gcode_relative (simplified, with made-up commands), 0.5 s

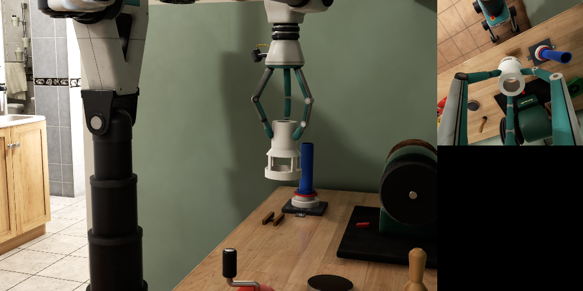R 459 -26 214, 0 0 -100, 79 61 0, 49, tips 0 -29 198, 28 16 199, -28 16 199. Camera 770 -1193 384, -37 92 -16, 93 37 0

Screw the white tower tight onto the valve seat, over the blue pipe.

G91 G1 X11.1 Y91.6 Z51.4 A-0.4 B0.4 C-4.0 S34.7
